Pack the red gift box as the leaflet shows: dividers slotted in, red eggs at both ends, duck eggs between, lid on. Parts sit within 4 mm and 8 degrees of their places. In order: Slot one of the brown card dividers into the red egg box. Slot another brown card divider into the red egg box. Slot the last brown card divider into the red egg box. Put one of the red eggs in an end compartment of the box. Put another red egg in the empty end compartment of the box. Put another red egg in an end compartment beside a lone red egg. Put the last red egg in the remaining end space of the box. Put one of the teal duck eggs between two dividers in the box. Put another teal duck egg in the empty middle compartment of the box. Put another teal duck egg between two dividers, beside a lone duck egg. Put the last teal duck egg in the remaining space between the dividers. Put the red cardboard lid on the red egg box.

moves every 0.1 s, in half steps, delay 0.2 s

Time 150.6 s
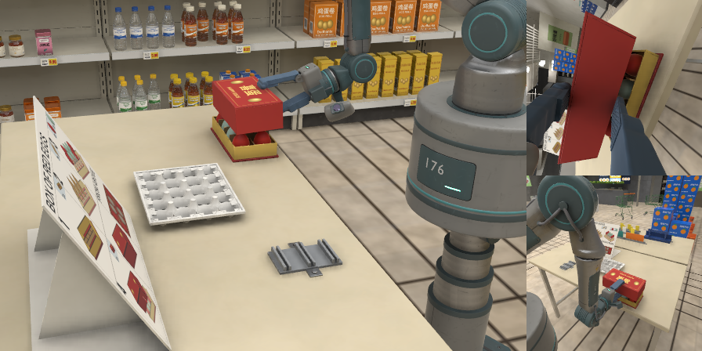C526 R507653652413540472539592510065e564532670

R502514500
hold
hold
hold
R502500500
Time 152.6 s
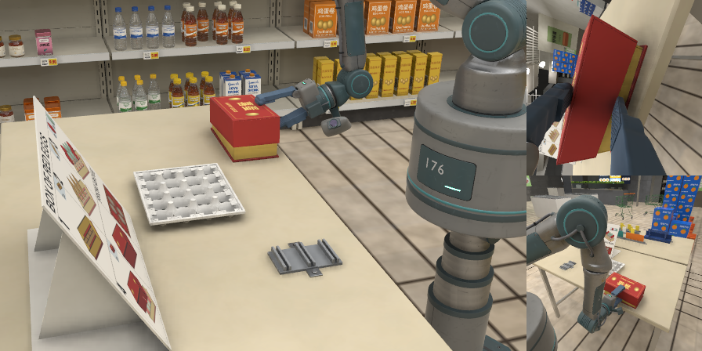C526 R506663652413539471538592508059e559543674

R502498498
hold
hold
hold
hold
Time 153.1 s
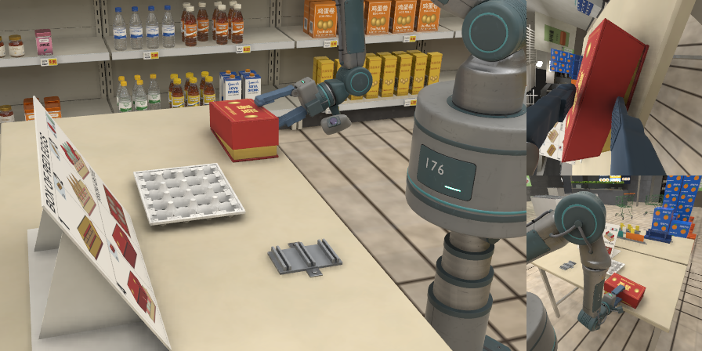C526 R506662652413541471540591508059e559541672

hold
R502498500502500500500
R502502500504500499500
R502508500
R502512500502500502500
R502510500503500504500
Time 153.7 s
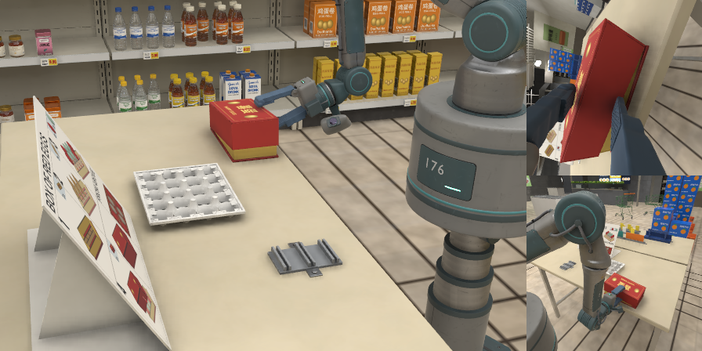C526 R506663652413541472540591510059e559541672

R504510499505500503500
R502494500500500500500
hold
hold
hold
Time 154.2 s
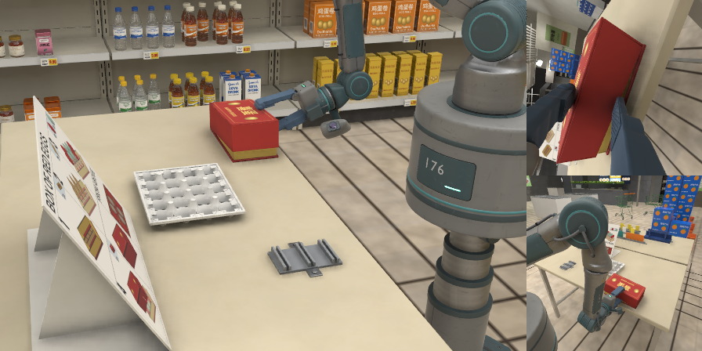C526 R506664652413540472539592511059e558544673

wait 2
R508496499502500500515
R514498496
R516500483
R516502471
R515506465
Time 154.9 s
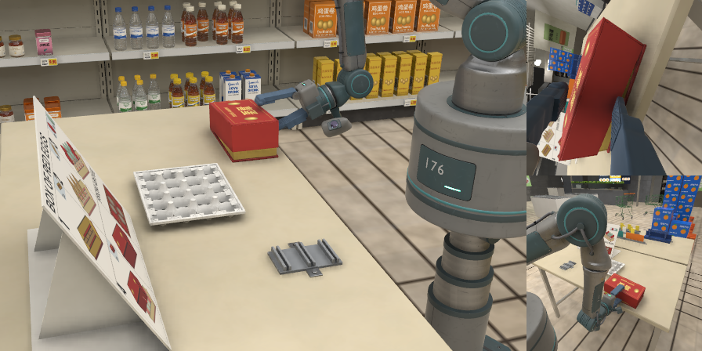C526 R507664652413541473539591512074e559542673

R513510467
R509506480
hold
hold
R502498502500498500486
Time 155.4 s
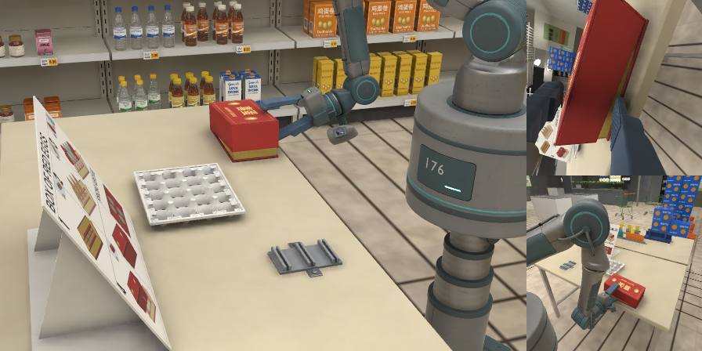C526 R510666645413541473540591512074e555545670

hold
hold
hold
R502498500
R502496500500500500490
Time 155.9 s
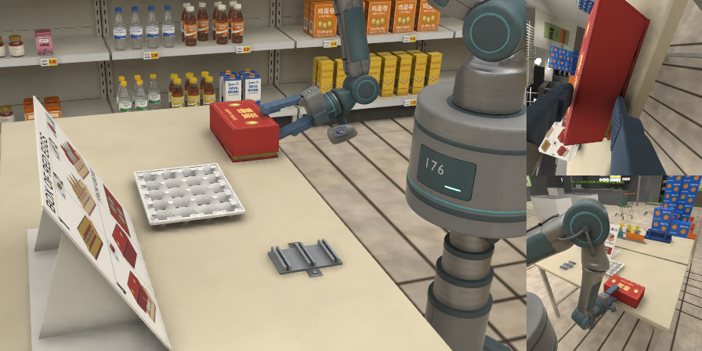C526 R510666645413541472539591512060e555545670

hold
hold
hold
hold
hold
R512492502500502500526
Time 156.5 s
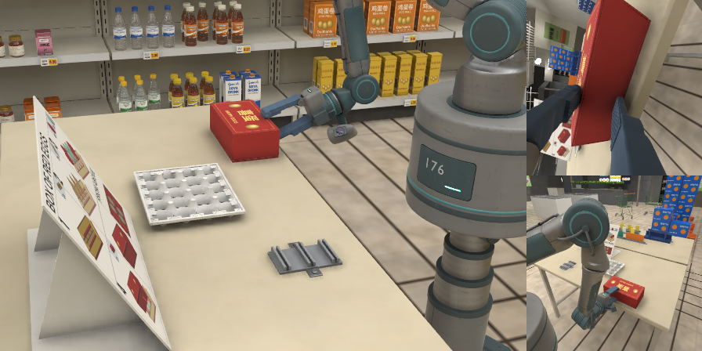C526 R510665645413541472539591512052e555545670

R519482505500502500535
R522472511501500494500
R517462515506498487525
R513450518508498476500
R511440518511500470500
R510432512514500465500
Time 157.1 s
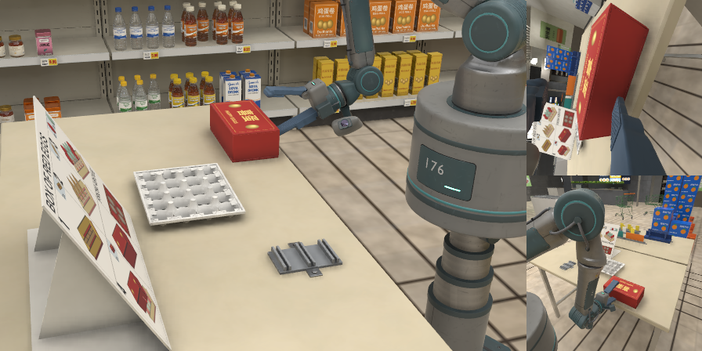C526 R513661647415545473543589513090e560537670

R509430504514500467500
R506440501511500473500
R505458503508500482500
R503480503504500491500
R501492502
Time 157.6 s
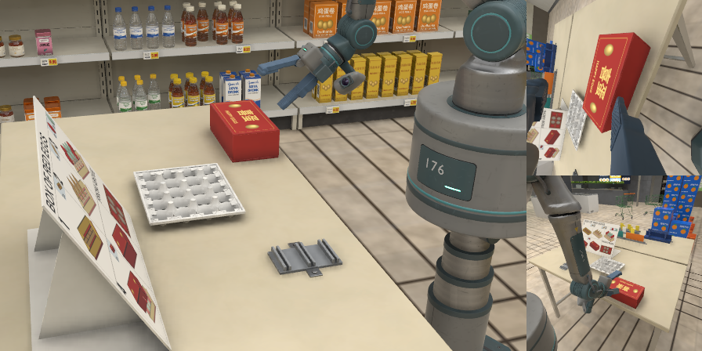C526 R515645649430568478565573521090e577508652

hold
hold
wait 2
R504498499
R503498497
hold
